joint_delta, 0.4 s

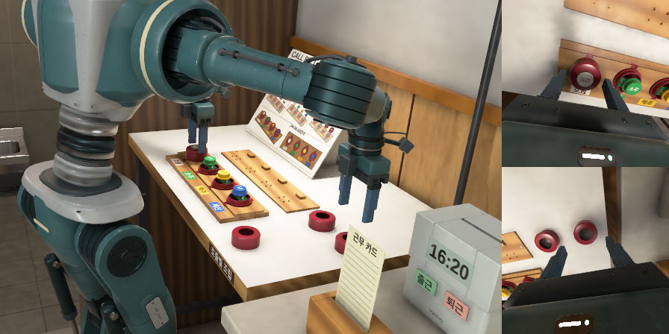R joints 76 92 -94 118 -98 74 -134, 322 -427 95, 0 0 -100, -34 -94 0, 73. L joints 79 37 -102 116 74 -77 62, 365 115 60, 0 0 -100, -34 -94 0, 67. Torso joints 468. Base. Camera -568 -976 575, 67 64 -37, 71 -70 7

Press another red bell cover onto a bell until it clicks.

R459475470474467435510500 L558513537534571454503500 B500500500
